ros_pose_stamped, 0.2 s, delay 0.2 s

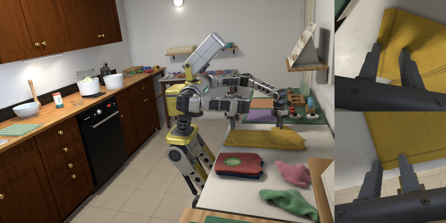R 234 139 829, 0 -1 -100, -5 -100 1, 25. L 518 192 814, 0 0 -100, 51 -86 0, 29. Base. Camera 479 -1436 1501, -39 87 -31, 92 36 -14
right_pose: {position: {x: 0.2338, y: 0.1392, z: 0.8288}, orientation: {x: 1.000, y: -0.025, z: 0.001, w: 0.003}}
right_gripper: {position: 0.0255}
left_pose: {position: {x: 0.5176, y: 0.1919, z: 0.8145}, orientation: {x: 0.965, y: 0.263, z: 0.002, w: 0.001}}
left_gripper: {position: 0.0286}
base: {forward: 0.0000, left: 0.0000, turn_left: 0.000}

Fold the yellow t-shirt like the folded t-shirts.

right_pose: {position: {x: 0.2355, y: 0.1392, z: 0.8155}, orientation: {x: 1.000, y: -0.025, z: 0.000, w: -0.001}}
left_pose: {position: {x: 0.5179, y: 0.1927, z: 0.8116}, orientation: {x: 0.965, y: 0.264, z: 0.002, w: 0.001}}
left_gripper: {position: 0.0285}
base: {forward: -0.0002, left: -0.0001, turn_left: 0.000}
